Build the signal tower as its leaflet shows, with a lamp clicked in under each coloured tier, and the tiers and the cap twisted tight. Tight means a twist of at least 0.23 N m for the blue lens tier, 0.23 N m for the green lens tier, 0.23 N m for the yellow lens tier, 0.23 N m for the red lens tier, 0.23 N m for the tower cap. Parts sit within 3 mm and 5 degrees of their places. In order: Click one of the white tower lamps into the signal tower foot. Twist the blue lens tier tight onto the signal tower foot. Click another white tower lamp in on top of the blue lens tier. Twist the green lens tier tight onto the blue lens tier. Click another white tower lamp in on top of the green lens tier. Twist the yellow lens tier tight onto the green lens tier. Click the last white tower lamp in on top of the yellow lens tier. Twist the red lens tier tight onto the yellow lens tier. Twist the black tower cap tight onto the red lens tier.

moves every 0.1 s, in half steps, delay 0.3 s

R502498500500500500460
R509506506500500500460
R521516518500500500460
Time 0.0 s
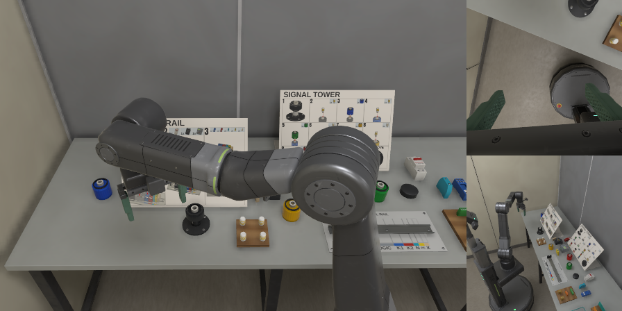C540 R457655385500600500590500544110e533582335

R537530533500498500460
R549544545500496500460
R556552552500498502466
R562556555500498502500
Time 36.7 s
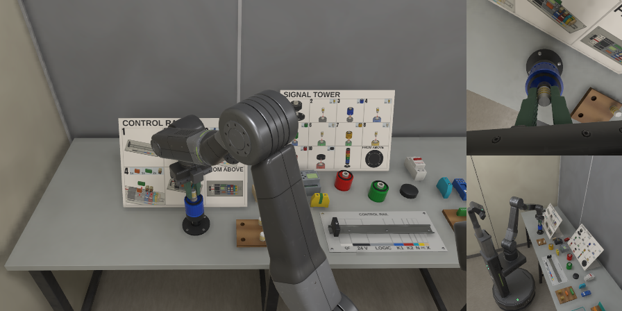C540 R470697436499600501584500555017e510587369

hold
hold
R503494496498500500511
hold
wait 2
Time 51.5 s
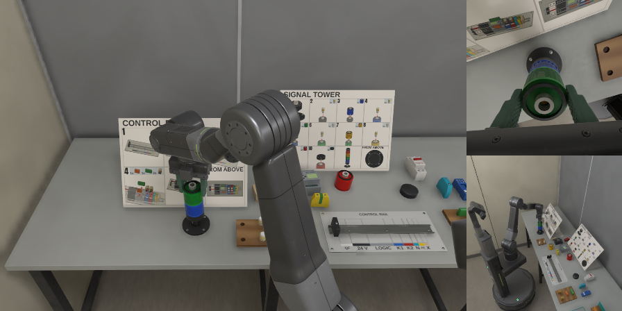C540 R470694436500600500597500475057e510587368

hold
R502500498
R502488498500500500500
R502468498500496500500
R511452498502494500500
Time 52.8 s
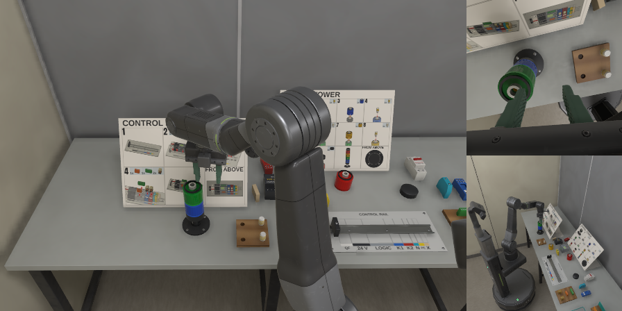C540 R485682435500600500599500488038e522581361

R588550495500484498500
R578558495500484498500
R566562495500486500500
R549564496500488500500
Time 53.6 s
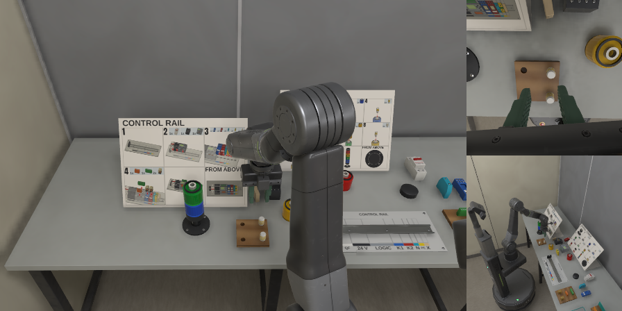C540 R520703434499600500599501511036e530581367

R500506498
R500500498
hold
hold
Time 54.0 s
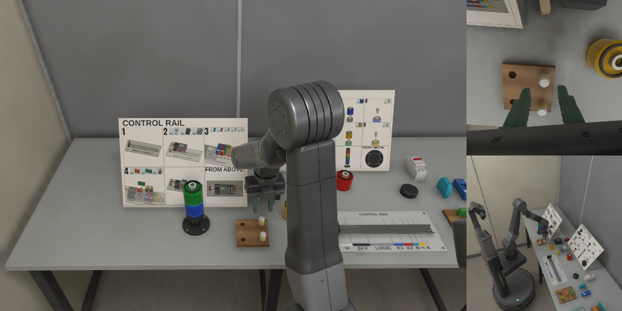C540 R523712434499600499599501516036e529584373

hold
hold
R498500498
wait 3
R500516498
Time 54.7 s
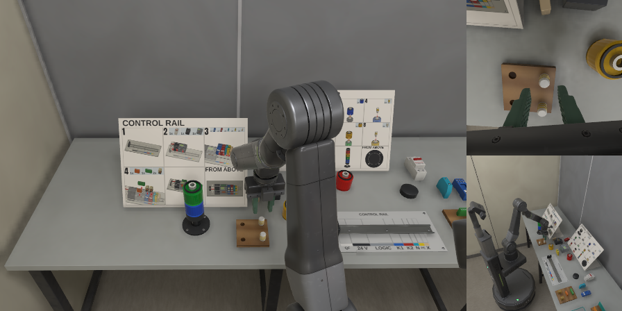C540 R523712434499600500599501516036e529584373

R500536498
R500548500
R500550498502500498500
R500540498
R500526498
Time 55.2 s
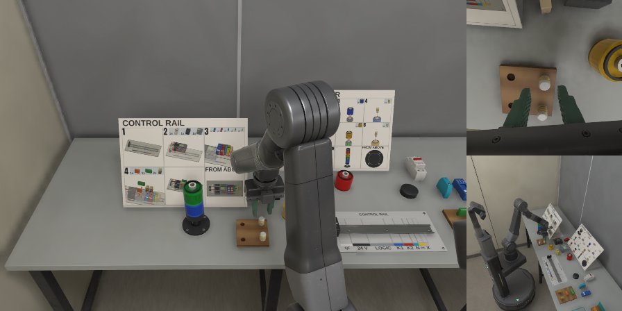C540 R523716434500600499599501516036e527586376

R500512498
hold
hold
R500498498500500500475
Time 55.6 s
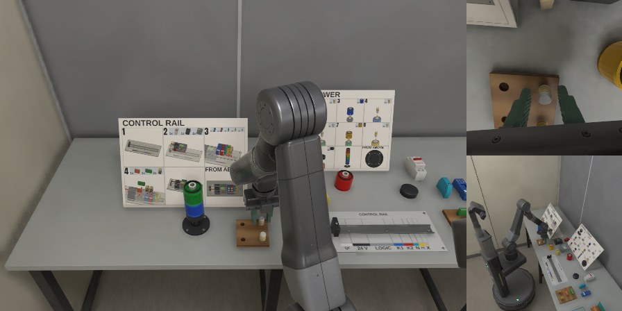C540 R523725434500600500599500516036e525589383

hold
hold
hold
hold
hold
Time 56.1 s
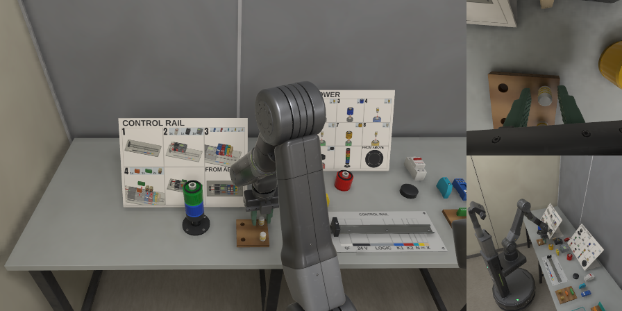C540 R522726434500600500599500516030e524590383

hold
R500500498500500500494
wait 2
R500478498
R500454498
R492430499
R480414501
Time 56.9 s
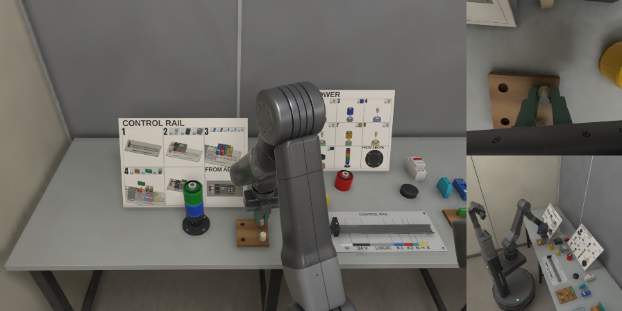C540 R522726434500600500599500516017e524590383

R459410501500494500500
R441416500500486500500
R427426502500482500500
R420432503500482502500
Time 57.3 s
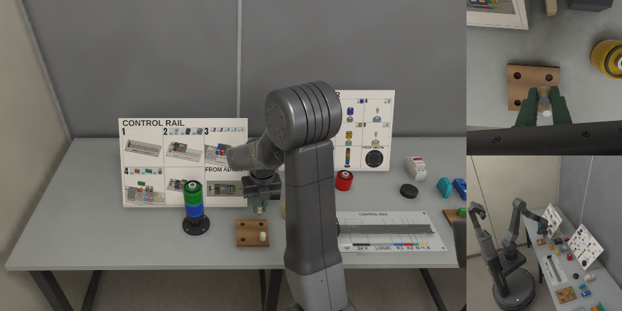C540 R519709434500600500599500516017e528584373

R414438503500482502500
R412442503500480500500
R412444503498480500500
R413444501498482502500
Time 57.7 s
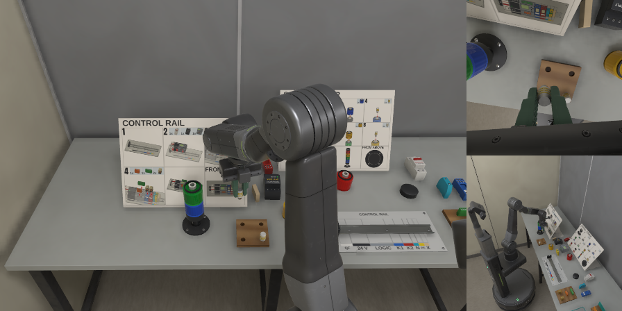C540 R503693435500600501596500529017e526581363

R418450502500482502500
R427458502500482500500
R441478502500484500500
R455496500500488502500
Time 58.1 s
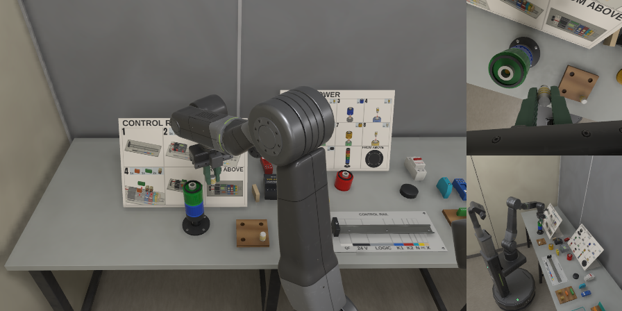C540 R483681435500600500590500543017e521581361

R476512500500490502500
R490520498
R498514498502498500500
hold
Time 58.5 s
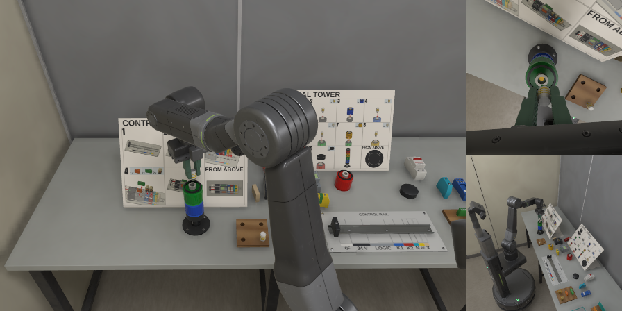C540 R471677436500600500585500553017e516583363

hold
hold
hold
hold
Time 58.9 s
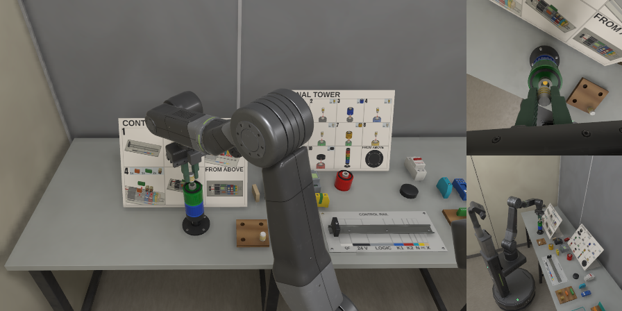C540 R470680436500600501584500555017e515584364

hold
R504498501
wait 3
R500504498
R500510498
R500512498
R502514498
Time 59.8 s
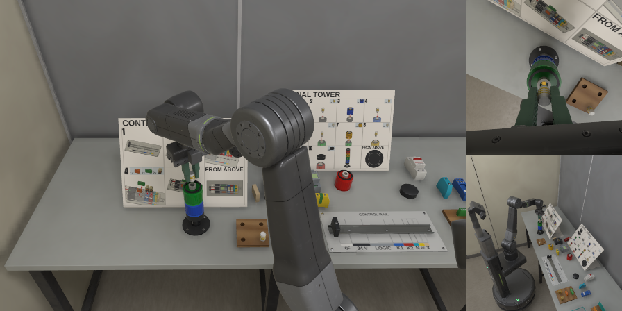C540 R470680436500600501584500554017e515584364

R502516498
R502518498
R500516498
R500518498
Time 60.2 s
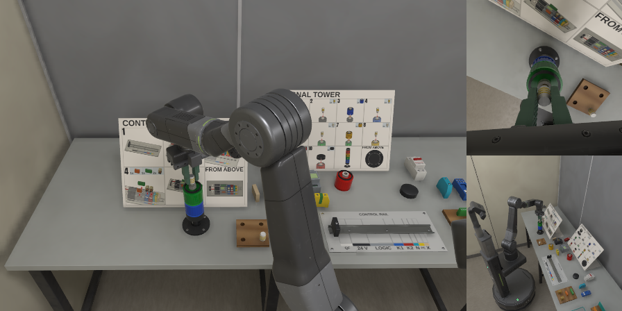C540 R470683436500600501584500555017e514584364

R502520498
R502520498
R502522498498500500500
hold
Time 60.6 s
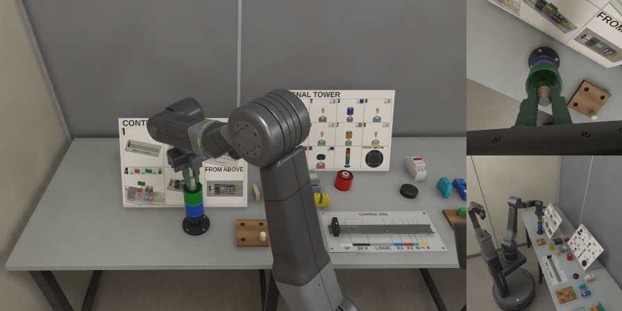C540 R470684436500600501584499555017e513584365

hold
R501508496
R501496496
R503494496
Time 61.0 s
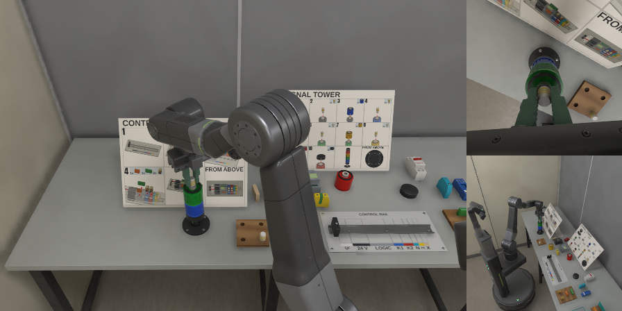C540 R470684436499600501584500555017e513585365

hold
hold
R502498498500500500500
hold
